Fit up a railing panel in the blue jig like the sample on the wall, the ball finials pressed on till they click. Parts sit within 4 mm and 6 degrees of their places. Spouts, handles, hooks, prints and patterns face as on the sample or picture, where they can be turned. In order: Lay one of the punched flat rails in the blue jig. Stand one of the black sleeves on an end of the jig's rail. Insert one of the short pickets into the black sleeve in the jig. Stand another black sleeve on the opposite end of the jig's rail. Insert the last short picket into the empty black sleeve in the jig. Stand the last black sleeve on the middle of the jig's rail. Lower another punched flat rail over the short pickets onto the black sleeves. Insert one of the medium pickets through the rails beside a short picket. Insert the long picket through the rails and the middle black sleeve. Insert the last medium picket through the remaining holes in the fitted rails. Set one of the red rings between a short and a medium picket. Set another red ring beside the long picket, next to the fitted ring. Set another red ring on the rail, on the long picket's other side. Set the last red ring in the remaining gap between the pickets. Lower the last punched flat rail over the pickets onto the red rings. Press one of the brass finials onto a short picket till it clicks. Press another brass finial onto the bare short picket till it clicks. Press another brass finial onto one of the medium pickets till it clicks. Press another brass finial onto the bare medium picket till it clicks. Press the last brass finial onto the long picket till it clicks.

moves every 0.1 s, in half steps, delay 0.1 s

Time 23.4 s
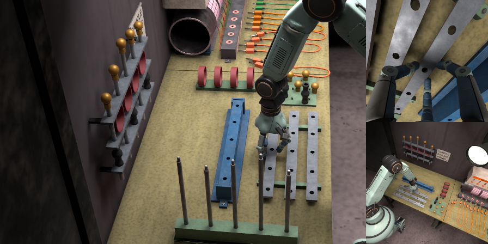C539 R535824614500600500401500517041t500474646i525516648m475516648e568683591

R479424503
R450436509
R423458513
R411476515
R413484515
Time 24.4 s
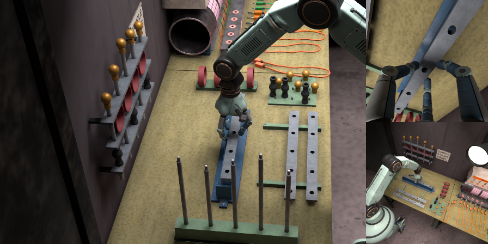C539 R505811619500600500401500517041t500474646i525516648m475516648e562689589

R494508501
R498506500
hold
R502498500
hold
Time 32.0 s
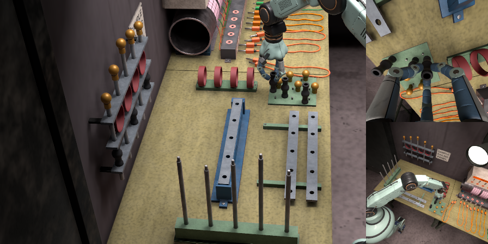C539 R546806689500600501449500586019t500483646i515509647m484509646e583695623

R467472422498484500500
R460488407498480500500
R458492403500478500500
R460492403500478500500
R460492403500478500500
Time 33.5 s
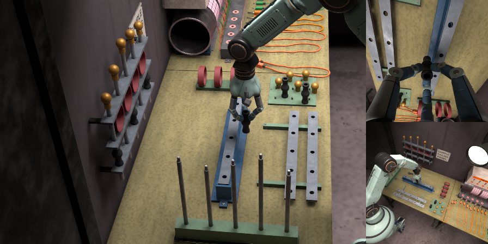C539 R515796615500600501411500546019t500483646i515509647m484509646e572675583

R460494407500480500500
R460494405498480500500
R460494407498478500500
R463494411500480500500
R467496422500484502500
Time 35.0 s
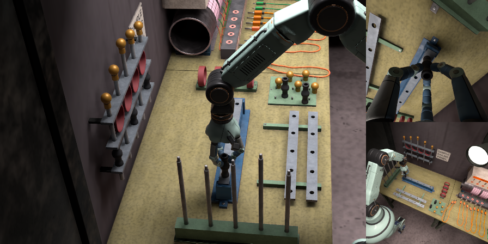C539 R498799576500600500401500517019t500483646i515508647m484509646e564679567

R500500500
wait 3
R498504502502500500500
R498508502
R498506502
hold
R500500500
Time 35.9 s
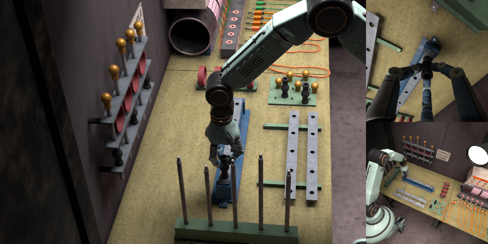C539 R498801576500600501401500517019t500483646i515508647m484509646e563680567

hold
Rt500507497i491495496m508496496
R500502500t500502499i497498499m503498499
Rt500499500i501501500m499500500
Rt500497500i503502500m497502500
Rt500495500i504502500m496503500
Rt500488500i510506500m490506500
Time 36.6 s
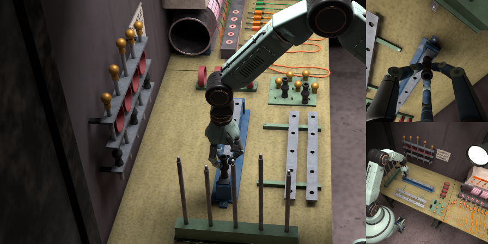C539 R498801576500600501401500517025t500479647i518510647m481511647e563681567

Rt500491500i508505500m493504500
Rt500495500
R500498500t500502500i499500500m502499500
R500484500
R500464500m502499500
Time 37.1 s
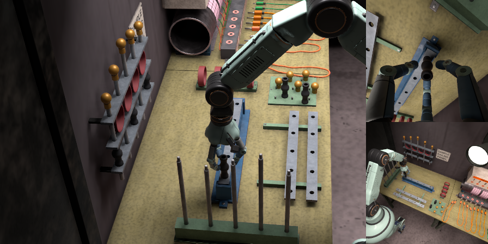C539 R498801576500600501401500517040t500472647i524514647m476514647e563680567

R502440498
R509424493500498500500
R525418482500492500500
R541422470500486500500
R555430458500482500500
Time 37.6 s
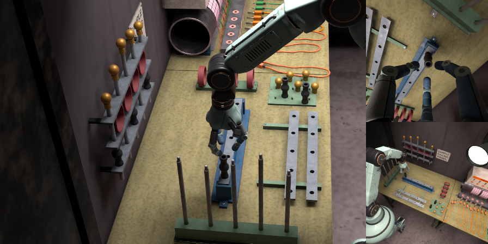C539 R501782573500600501401500513037t500474647i523514647m477513647e575669565

R564438453500480500500
R564442449500480498500
R563444447500480498500
R562448439498478498500
R559454432498478498500
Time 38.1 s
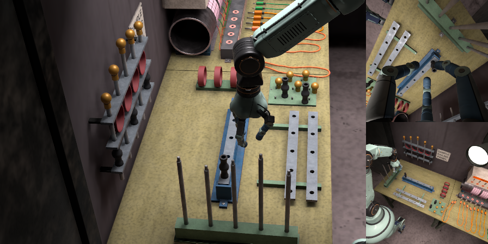C539 R518766560499600501400499494037t500474647i523514647m477513647e596657560

R552462425500480498500
R547468420500480498500
R542474413498480500500
R537480417498480500500
R530486426498482498500
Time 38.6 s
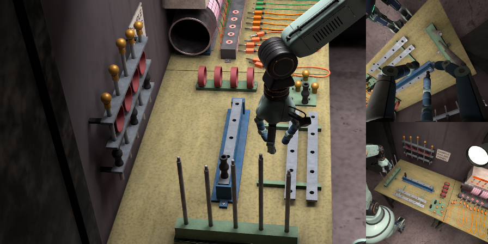C539 R533756536499600501404499473037t500474647i523514647m477513647e608653557

R523492439498486498500
R517504456498492498500
R510516473498494500500
R504520486
R501518494
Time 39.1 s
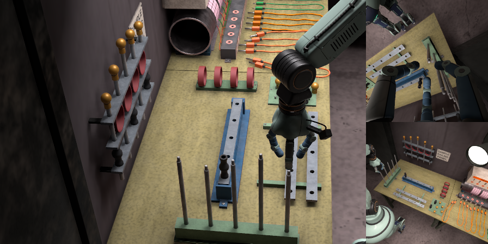C539 R537757525499600501406500465037t500474647i523514647m477513647e608653556

R500512498
R500506500
hold
hold
hold
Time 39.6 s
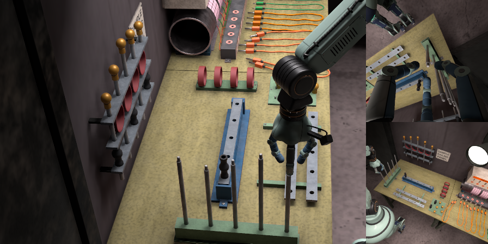C539 R537759525499600500406500465037t500474647i523514647m477513647e607654555

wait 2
R498528500t500505500i495497500m504497500
R496558499
R496578499t500505500i495497500m505497500
R496582499t500505500i495497500m505498500
R498572500t500505500i495497500m505498500
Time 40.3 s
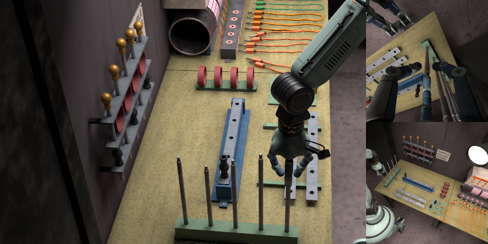C539 R536776525500600501406500465022t500481647i516510647m483510647e598656552

R500558500500500500500t500505500i495497500m505497500
R502536500t500505500i495497500m505497500
R502520500t500505500i495497500m505497500
Rt500505500i495497500m505497500
Rt500505500i494496500m505497500
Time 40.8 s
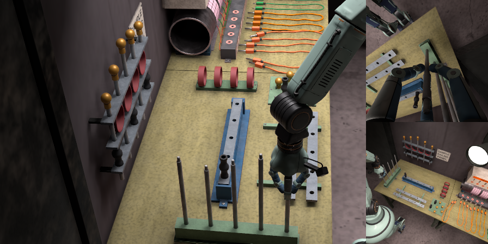C539 R536783525500600501406500465009t500487647i510506648m489507647e593659550

Rt500505497i493495495m507496496
Rt500513491i482489486m518490487
Rt500522485i473484476m527484477
Rt500523485i471484475m528484476
Ri471484477m527484478
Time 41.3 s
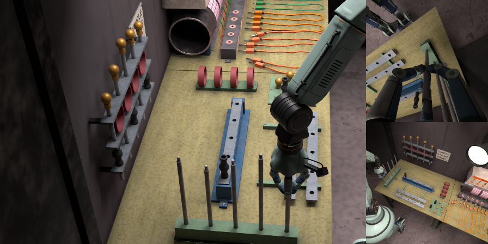C539 R536784525500600501406500465005t500489646i509505646m491505646e593659550

Ri472484477m527485478
hold
R500498502t500522486i472483477
hold
R500498500
hold
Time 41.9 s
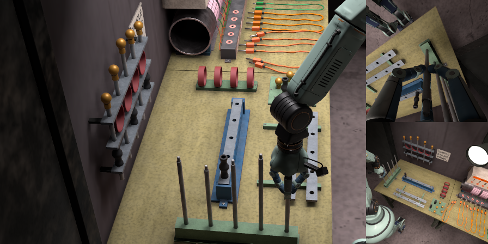C539 R536783525500600500406500465005t500489646i509505646m491505646e593659550

hold
R500480500
R500458500
R499434504
R496420514
R483428542
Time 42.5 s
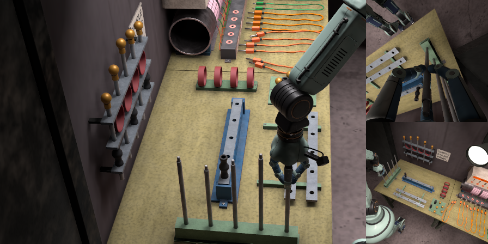C539 R535768527499600500406500465005t500489646i509505646m491505646e600656553

R473446573
R464458588
R460458591
R456458586
R451460582
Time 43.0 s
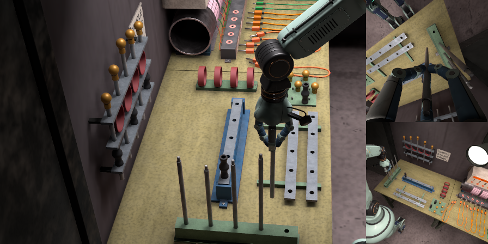C539 R526758548500600500406500465005t500489646i509505646m491505646e603655559

R444460578
R436458573
R431460568
R430462562
R436466551502500500500
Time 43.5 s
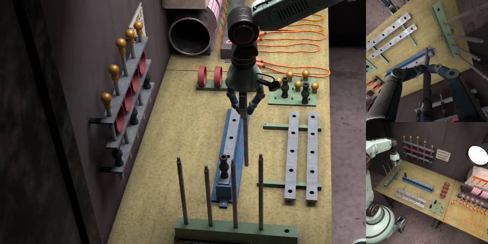C539 R509747568500600500406500465005t500489646i509505646m491505646e592659562

R445472542
R459486532
R470498524
R482508513
R493512505
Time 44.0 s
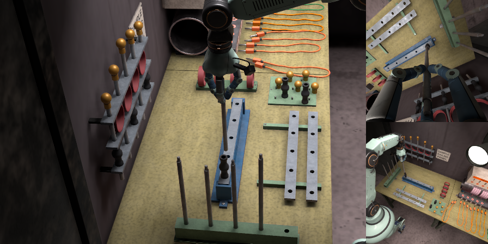C539 R498744576500600501406501465005t500489646i509505646m491505646e583664565

R498510500
R500506500
hold
hold
hold
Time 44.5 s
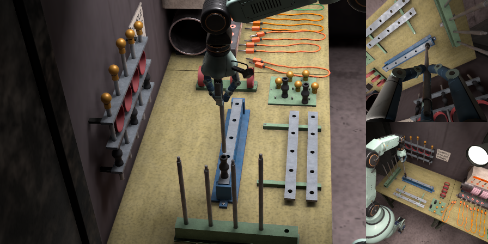C539 R498746576500600501406500465005t500489646i509505646m491505646e582664565

hold
hold
hold
hold
hold
hold
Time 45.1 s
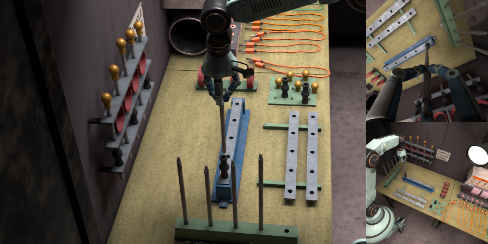C539 R498746576500600501406500465005t500489646i509505646m491505646e582664565

R500500500
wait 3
R498508498
R496516497
R496516497
R498512498
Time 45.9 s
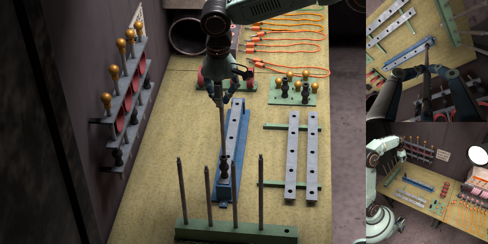C539 R497749576500600501406500465005t500489646i509505646m491505646e581665565

R500510498
R500510500
R500506500
Ri473482477m527484478
hold
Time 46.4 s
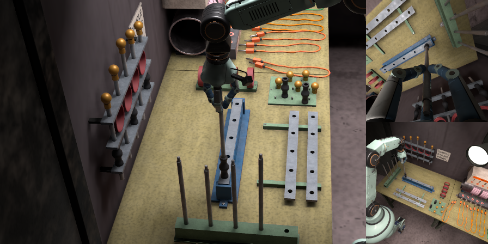C539 R497751576500600501406500465005t500489646i509505646m491505646e581665565

hold
R502514500
R502532500
R502548500500500502500
R502558500
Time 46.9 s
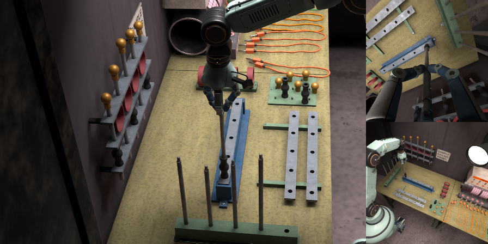C539 R497756576500600501406500465005t500489646i509505646m491505646e580666565

R504556501
R502548500
R502534500500500502500
R502524500
R500518500
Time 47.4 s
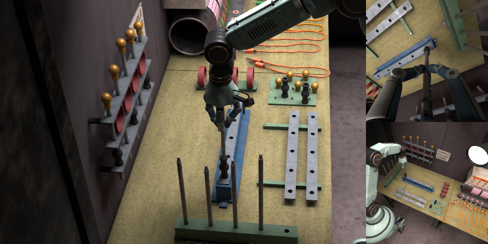C539 R498769576498600501406499465005t500489646i509505646m491505646e577668566

R500516500
R500510500
hold
hold
hold
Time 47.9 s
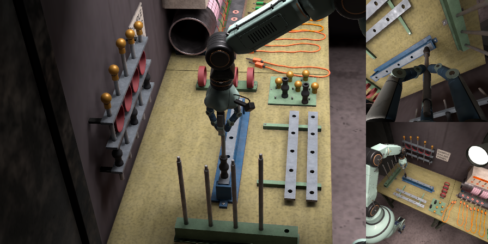C539 R498771576498600501406498465005t500489645i509505646m491505646e576668566

R500494500
R500482500
R502480500500500502500
R506488499499500504500t501522486i472484476m526484478
R504502499
R500512500
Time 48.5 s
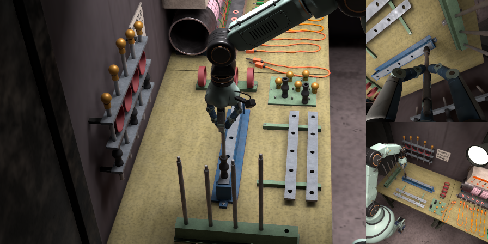C539 R499769576497600500406497465005t500489646i509505646m491505646e578667566

R498516500
R498514500
R500508500
hold
hold
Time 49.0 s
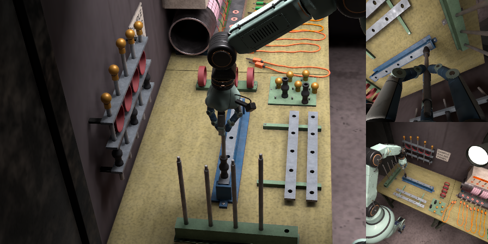C539 R498771576496600500406497465005t500489645i509505646m491505646e577668566

hold
R500492500
R500480500500500498500
R496480501501500496500
R494490501499500494500
R494504501
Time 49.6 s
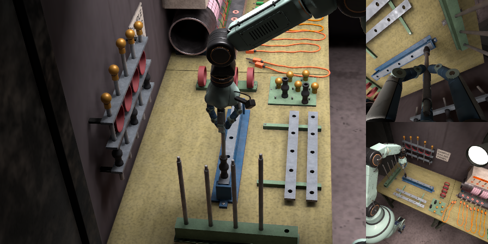C539 R498769576499600500406499465005t500489646i509505646m491505646e576668566

R498512502500500498500
R502516500
R502514498t501522486i473483477
R500508500
R500502500
